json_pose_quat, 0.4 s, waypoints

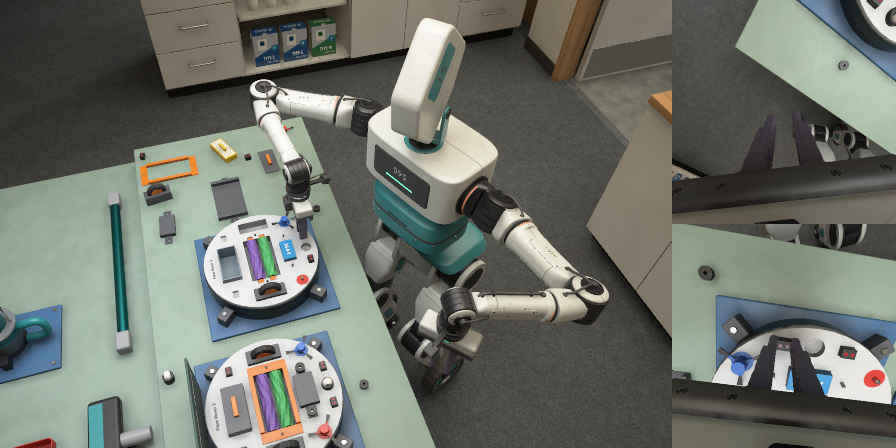R 335 -203 100, 0 0 -100, 39 92 0, 21. L 382 399 208, 0 0 -100, 32 -95 0, 25. Base. Camera 948 705 1440, -41 -50 -77, -77 64 -1
{"right": {"position": [0.335, -0.203, 0.100], "rotation": [0.001, -0.200, -0.980, -0.001], "gripper": 0.021}, "left": {"position": [0.382, 0.399, 0.208], "rotation": [0.000, 0.986, 0.164, -0.001], "gripper": 0.025}, "base": [0.000, 0.000, 0.000]}

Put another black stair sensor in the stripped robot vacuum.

{"right": {"position": [0.335, -0.203, 0.088], "rotation": [0.001, -0.201, -0.980, -0.002], "gripper": 0.000}, "left": {"rotation": [0.001, 0.986, 0.164, 0.000]}}
